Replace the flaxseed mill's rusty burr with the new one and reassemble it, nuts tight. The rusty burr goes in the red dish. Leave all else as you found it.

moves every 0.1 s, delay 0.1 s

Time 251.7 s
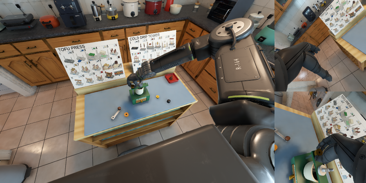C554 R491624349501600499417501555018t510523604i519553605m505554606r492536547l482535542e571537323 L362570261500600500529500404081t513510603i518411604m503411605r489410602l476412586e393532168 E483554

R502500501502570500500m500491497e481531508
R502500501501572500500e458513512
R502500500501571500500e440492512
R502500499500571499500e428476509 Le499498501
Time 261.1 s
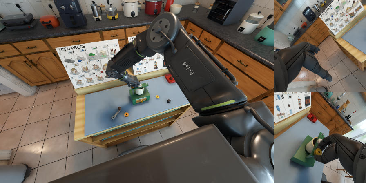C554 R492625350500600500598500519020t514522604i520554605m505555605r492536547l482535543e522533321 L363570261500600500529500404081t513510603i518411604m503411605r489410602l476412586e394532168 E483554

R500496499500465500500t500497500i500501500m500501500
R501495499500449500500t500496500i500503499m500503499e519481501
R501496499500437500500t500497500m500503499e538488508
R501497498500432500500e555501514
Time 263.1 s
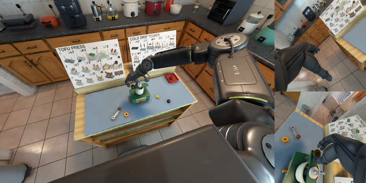C554 R491623350501600500400501501030t513518604i520560605m505560605r492534555l482533550e575548323 L363570261500600500529500404081t513510603i518411604m503411605r489410602l476412586e393532169 E483554

R500500499499432501500e455525511
R499501498499435501500
R500503498500442501500e445505510
R500505497500449500500e444489507
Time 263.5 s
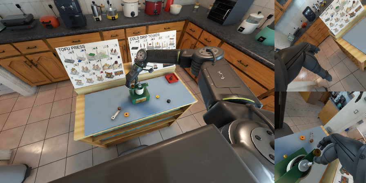C554 R492623350500600500425500434030t513518604i520560605m505560605r492534555l482533550e564558326 L363570261500600500529500404081t513510603i518411604m503411605r489410602l476412586e394532168 E483554

R501503499501463500500e453478505
R501500500501479499500t500501500
R502499501
hold
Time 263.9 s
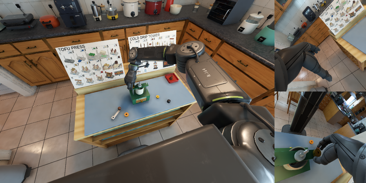C554 R491624349499600499464499407030t513517604i520560605m505560605r492534555l482533550e549554328 L363570261500600500529500404081t513510603i518411604m503411605r489410602l476412586e394532168 E483554

hold
hold
hold
R502500500t500501500m500499500
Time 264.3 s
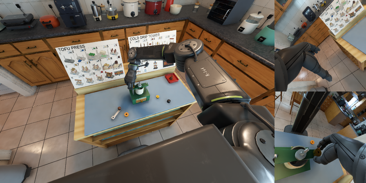C554 R491624350500600500466500406029t513518604i520560605m505560605r492534555l482533550e548553328 L363570261500600500529500404081t513510603i518411604m503411605r489410602l476412586e394532168 E483554

R502500500500501500500t500504500i499497500m500496500
R503500500
R502499499500502500500t500504500i500497500m500496500
R502499499500502500500t500499500i500497500m500496500
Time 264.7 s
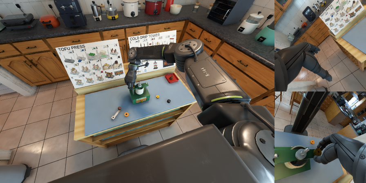C554 R492624350500600500465500406025t513521604i520558605m505557605r492534555l482533550e549553328 L363570261500600500529500404081t513510603i518411604m503411605r489410602l476412586e394532169 E483554

R501499499500503500500m500496500
R501500499500507500500i500497501m500496500
R502500499500515500500i500497501m500500501
R502500500501533500500i500496500m500501500
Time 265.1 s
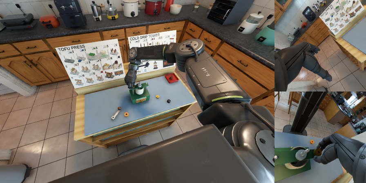C554 R492624350500600500462500408022t512520604i520555605m505554605r492534555l482533550e550553328 L363570261500600500529500404081t513510603i518411604m503411605r489410602l476412586e394532168 E483554

R502500500501550500500i500494500
R502499500500563500500t500503499i500498499m500497499
R502499500500568501500t501509498i499495498m500494498r500500499l501500499
R502499500500567502500t501514497i498493497m500491497r500500497l501500498
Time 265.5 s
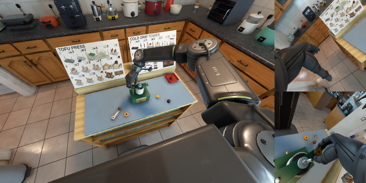C554 R492625350502600500424502436021t513520604i521553606m505555606r492534555l482533550e562551327 L363570261500600500529500404081t513510603i518411604m503411605r489410602l476412586e394532169 E483554

R501499500501565502500t501514497i498492498m499490497e525467491
R501498500500553502500l500500498
R500498499500538502500t500512497r500500498l500500498
R501499500500526502500i499492497m500491496r500500498e477460499
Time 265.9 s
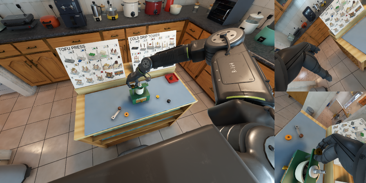C554 R492625350502600500400502504018t513523604i520553605m505554606r492533553l482533548e571542324 L362570261500600500529500404081t513510603i518411604m503411605r489410602l476412586e394532169 E483554

R502499500500521500500r500500498l501500498e476466499
R503499499500519500500
R502499498499518500500i498494498m500492497r500500498l500500498e504500499
R502499498500519501500e518520500
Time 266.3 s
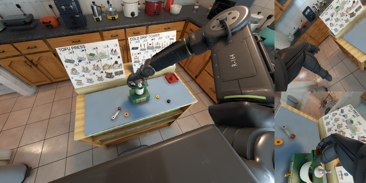C554 R492625350501600500405501532018t513523604i521552605m505554606r492533551l483533546e565531324 L363570261500600500529500404081t513510603i518411604m503411605r489410602l476412586e394532169 E483554

R501500498500525500500e527537500
R502499499501541500500m500491496r500501498l500501498
R502499500501556500500
R503498501501567501500e489533506
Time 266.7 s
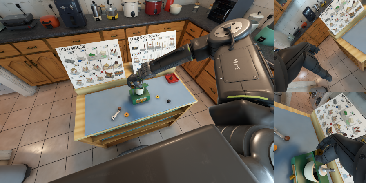C554 R491625349501600499418501557018t511523604i519552605m505555606r492533549l482534544e572540323 L363570261500600500529500404081t513510603i518411604m503411605r489410602l476412586e394532168 E483554

R502499501501570501500
R502499499501571500500i499492498m499489496r499501500l500501500e449502512
R502499499501571499500e434486510
R502499499501571499500e424471506 Le499500502
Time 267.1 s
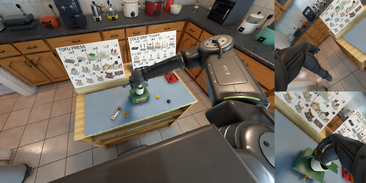C554 R492625350499600499481501598018t512523604i520553605m506555606r492534547l482535543e566549326 L363570261500600500529500404081t513510603i518411604m503411605r489410602l476412586e394532169 E483554

R502499498501570498500e419466498
R502498498500570498500t502512496m499491496r500501499e421467491
R502499498500571498500e425473485
R502499498500571499500e433482482
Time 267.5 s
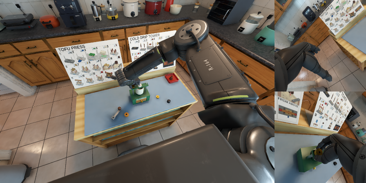C554 R492625350499600500557501582018t512523604i520552605m505554606r491535547l482535543e541539327 L363570261500600500529500404081t513510603i518411604m503411605r489410602l476412586e394532168 E483554

R501498497500563499500e444492483
R500498497500541500500
R500498498500520500500
hold
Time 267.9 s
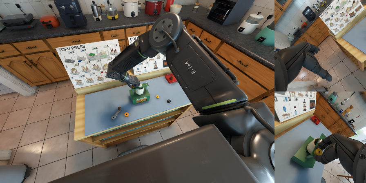C554 R492625350500600500597500524018t513523604i520552606m504554605r491536547l482535543e523534321 L363570261500600500529500404081t513510603i518411604m503411605r489410602l476412586e394532168 E483554

Rt499513497i499493498m500492497
Rt499508498i499495498m501494498
Ri499496498
R500499498499499500500t500503499i500498499m500497499
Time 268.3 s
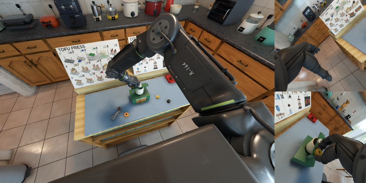C554 R492625350500600500598500518018t513523604i520552606m505554605r491536547l482535543e522534321 L363570261500600500529500404081t513510603i518411604m503411605r489410602l476412586e394532168 E483554

R499499498499497500500t500499500i500499500m499500500
R499498498500491500500i500501500m499501499
R500497498500483500500t500498500m499501499e500489497
R500496498500467500500t500497500i499501500m500501499
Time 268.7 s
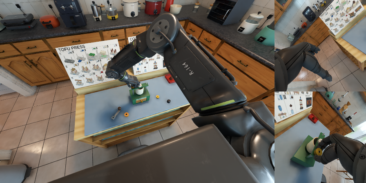C554 R492625350500600500597500523021t513522604i521555606m505557606r491536547l482535543e522534321 L363570261500600500529500404081t513510603i518411604m503411605r489410602l476412586e394532168 E483554

R501494499500451500500t500496500i499502500m500503500e518481501
R502495498499438500500t500498500i499502500m500503500e538490509
R502497498499433500500i500502499e557502515
R501498499500431501500e564509515
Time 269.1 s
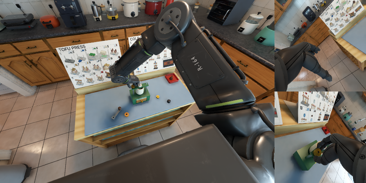C554 R492624350501600499570500571027t513519604i520558606m504559605r491536547l482535543e527528322 L363570261500600500529500404081t513510603i518411604m503411605r489410602l476412586e394532169 E483554

R501500499500431502500e573518513
R500500499500431502500i500503500r500499502l500500501e580526508
R501500498500431501500i500502500m501500500r500498505l501498503e586536502
R502499499501431501500t500500501r500500504l500499503e580538495
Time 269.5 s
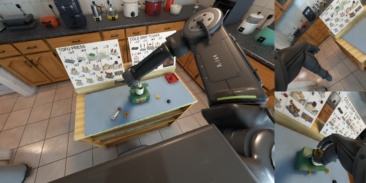C554 R491624349501600499498501600029t513519604i520560605m504560605r491535548l481535544e549533326 L363570261500600500529500404081t513510603i518411604m503411605r489410602l476412586e394532169 E483554

R503499500501431501500r500500503l501498504e568529490
R504499501501436502500r500500502l500500503e548516489
R503500500500443502500l500500501e522498493
R502500500499449502500r500500502l500500501e499477497
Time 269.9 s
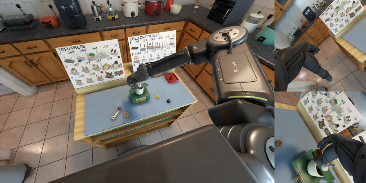C554 R491623349502600499428502570029t513519605i520561605m505560605r491534552l482534548e571542324 L362570261500600500529500404081t513510603i518411604m503411605r489410602l476412586e393532169 E483554

R501499502500456502500l500500501e489477500
R500497504501463502500t499500500r500500502
R500497504501467502500l500500501e511529500
R501498501500468501500e518547499
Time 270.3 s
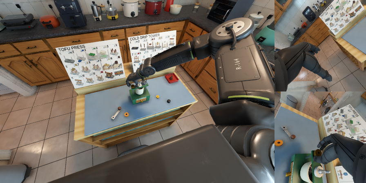C554 R492623350501600500404501526029t513519605i520561605m505560605r491534554l482534549e572537323 L363570261500600500529500404081t513510603i518411604m503411605r489410602l476412586e394532169 E483554

R503500500500460501500r500500501
R503500500500449501500
R501500500500438501500e474535507
R500500499499432501500
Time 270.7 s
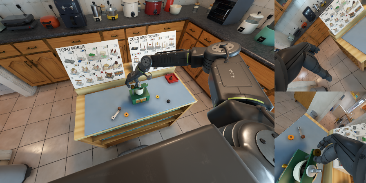C554 R492624350501600500402501478029t512518605i520561605m505560605r492534555l482534549e574553323 L362570261500600500529500404081t513510603i518411604m503411605r489410602l476412586e393532169 E483554

R499501498499434501500e449516510
R500502498499441501500e446505509
R500504498500448500500e442488508
R501503499501462500500e451479506
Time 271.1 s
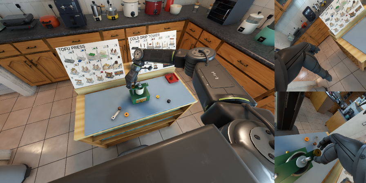C554 R492624349499600499442499419029t512518605i520561605m505560605r492534555l482534549e561559326 L363570261500600500529500404081t513510603i518411604m503411605r489410602l476412586e394532168 E483554

R501501500501478499500
hold
hold
hold
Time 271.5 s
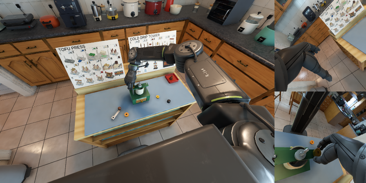C554 R491625349499600499465499406030t512518605i520561605m505560605r492534555l482534549e549554328 L363570261500600500529500404081t513510603i518411604m503411605r489410602l476412586e394532168 E483554

hold
hold
R502499500t500502500m500499500l501499501
Rt500506500i500496500m500495500
R503498500501501500500
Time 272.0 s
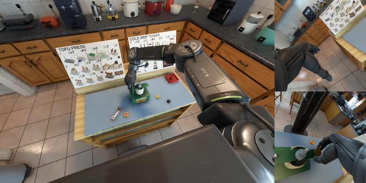C554 R492625350500600499465500406028t512519605i520561605m505560605r492534555l482533550e548554328 L363570261500600500529500404081t513510603i518411604m503411605r489410602l476412586e394532168 E483554

Rt500501500i500496500m500495500
R502499499500502500500i500496500m500495500
R502499499500503500500i500496500m500495500
R501499499500508500500i500496500m500500499
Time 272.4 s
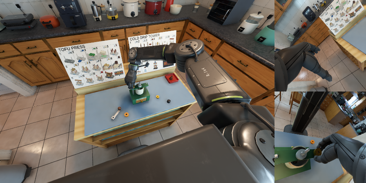C554 R492625350500600500464500407022t512520605i520555605m505554606r492534555l482533550e549554328 L363570261500600500529500404081t513510603i518411604m503411605r489410602l476412586e394532168 E483554

R502500500500515500500i500496500m500501499
R502500500500533500500t501506499i500499500m500496499
R502500500500550500500t502511498i499497499m500493499r500500498l500500498
R502500500500563501500t502514496i499495498m500492497
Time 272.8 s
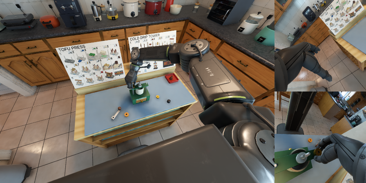C554 R492625350501600500443500418020t512521605i520554606m505554606r492534555l482533550e554553328 L363570261500600500529500404081t513510603i518411604m503411605r489410602l476412586e394532169 E483554

R502500500500568501500i499494498m499491497r500500497l501500498
R502500500500570501500t501514496i499493498m499490496l501500498
R501499499500568501500t501514496r500500498
R501499499500553502500r500500498l500500498
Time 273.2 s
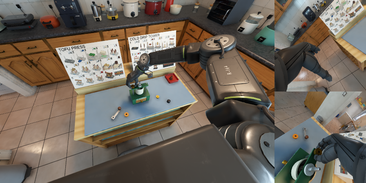C554 R492625350502600500402502481018t513523604i520554605m505554606r492534553l483533548e569549325 L363570261500600500529500404081t513510603i518411604m503411605r489410602l476412586e394532169 E483554

R501499498500536502500r500500498l500500498
R502499499500523501500r500500498e477462498
R502499499500518500500e481473498
R502499499500517500500t501512497i499495499m500491497r500500498l500501498
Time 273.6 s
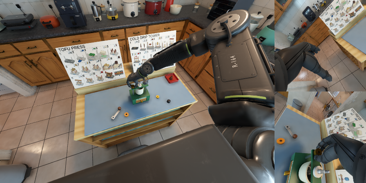C554 R492625350500600500403500524018t512523604i520553605m505553605r492534550l482533545e567533324 L363570261500600500529500404081t513510603i518411604m503411605r489410602l476412586e394532169 E483554

R501500498500516500500t500510498i499496499m500492497e502502500
R501499498500517500500r500501498
R502500499500517500500t501512497i499495498l500501499
R502500499500528500500t503513496m500490496
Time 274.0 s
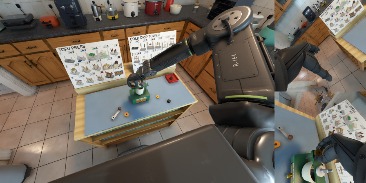C554 R492625349501600499409501542018t510522604i520553605m505554606r492534548l482534544e566531323 L363570261500600500529500404081t513510603i518411604m503411605r489410602l476412586e394532168 E483554

R502500499500544500500t504515496i499494498r500501499
R502499500501560500500m499489495l500501499
R502499500501568501500e482531508
R502499500502571501500t504513496r499501499e464518511 Le499500501
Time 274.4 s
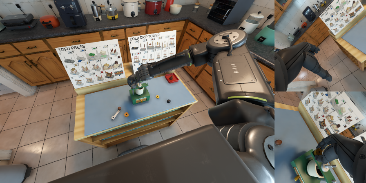C554 R492625350501600499440502580018t511523604i520553605m505554606r492535547l482535543e573544323 L363570261500600500529500404081t513510603i518411604m503411605r489410602l476412586e394532168 E483554

R501499499501571500500e445497512
R501500498501571499500e430483509
R501499499500571499500t501514496m500490496e423470504
R502499499500571498500e418466496
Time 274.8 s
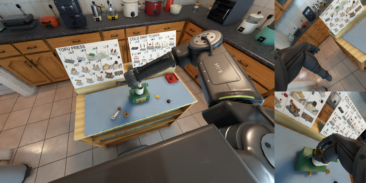C554 R492625350499600499517501599018t513523604i520553605m504554605r491536547l482535542e558546327 L362570261500600500529500404081t513510603i518411604m503411605r489410602l476412586e394532168 E483554

R502499498500571498500e421468489
R502499498500571498500e427476484
R501499498500570499500e435484481
R501498498500556499500e451493484
